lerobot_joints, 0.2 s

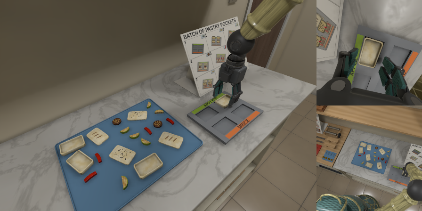R joints 146 21 -4 116 -30 -29 99, 644 -370 54, 1 1 -100, -100 -4 -1, 68. Torso joints 615. Base. Camera 333 173 499, 64 -41 -65, -57 -82 -6
{"j1.pos": 145.8, "j2.pos": 20.6, "j3.pos": -3.8, "j4.pos": 116.4, "j5.pos": -29.6, "j6.pos": -29.5, "j7.pos": 99.0, "grip.pos": 61, "t1.pos": 615.4, "forward.pos": 0.0, "left.pos": 0.0, "turn_left.pos": 0.0}

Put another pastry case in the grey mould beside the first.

{"j1.pos": 146.6, "j2.pos": 16.7, "j3.pos": -0.8, "j4.pos": 118.5, "j5.pos": -27.6, "j6.pos": -29.0, "j7.pos": 102.6, "grip.pos": 61, "t1.pos": 615.1, "forward.pos": 0.1, "left.pos": 0.0, "turn_left.pos": 0.0}
